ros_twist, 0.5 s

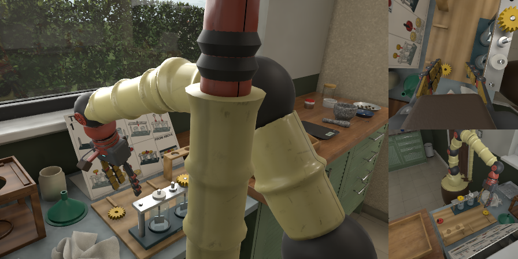R 544 250 127, 26 -24 -94, -74 -67 -3, 65. Base. Camera -194 260 601, 89 -25 -38, -25 -97 4

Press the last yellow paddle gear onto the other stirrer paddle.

twist: {linear: {x: 0.012, y: 0.082, z: -0.085}, angular: {x: -0.07, y: 0.02, z: -0.05}}
gripper: {position: 0.065}
cmd_vel: {linear: {x: 0.000, y: 0.000}, angular: {z: 0.000}}
